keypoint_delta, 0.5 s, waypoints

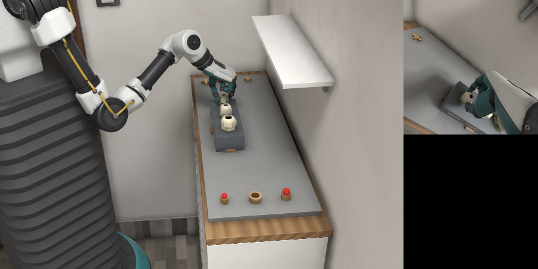R 45 700 1307, 1 100 1, 99 -1 10, 10, tips 11 29 124, 18 64 125, 6 44 63, -10 41 57, -22 41 51. Base. Camera 796, -2 54 84, 100 3 0

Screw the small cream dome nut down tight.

R500500501511499504491500494t510523492i501480492m500501499r500502499l500500500 B500500500
